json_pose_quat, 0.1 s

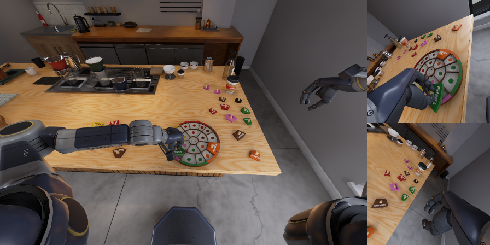R 484 -463 1221, 0 0 -100, 100 0 0, 20, tips 15 29 124, 24 64 125, 6 64 125, -10 40 66, -21 39 60. L 391 47 1026, 0 1 -100, -71 70 0, 6, tips 15 -35 125, 24 -56 125, 6 -57 126, -10 -41 65, -21 -39 58. Base. Camera 111 1 1532, 65 2 -76, 3 -100 0
{"right": {"position": [0.484, -0.463, 1.221], "rotation": [0.001, -0.707, -0.707, 0.001], "gripper": 0.020, "thumb": [0.015, 0.029, 0.124], "index": [0.024, 0.064, 0.125], "middle": [0.006, 0.064, 0.125], "ring": [-0.010, 0.040, 0.066], "little": [-0.021, 0.039, 0.060]}, "left": {"position": [0.391, 0.047, 1.026], "rotation": [0.002, -0.387, 0.922, 0.003], "gripper": 0.006, "thumb": [0.015, -0.035, 0.125], "index": [0.024, -0.056, 0.125], "middle": [0.006, -0.057, 0.126], "ring": [-0.010, -0.041, 0.065], "little": [-0.021, -0.039, 0.058]}, "base": [0.000, 0.000, 0.000]}

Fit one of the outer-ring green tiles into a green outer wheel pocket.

{"right": {"position": [0.484, -0.464, 1.221], "rotation": [0.000, -0.707, -0.707, 0.000], "ring": [-0.010, 0.041, 0.066]}, "left": {"position": [0.378, 0.001, 1.021], "rotation": [0.000, -0.301, 0.954, -0.001], "gripper": 0.002, "thumb": [0.015, -0.038, 0.124], "index": [0.024, -0.055, 0.125], "middle": [0.006, -0.056, 0.125]}}
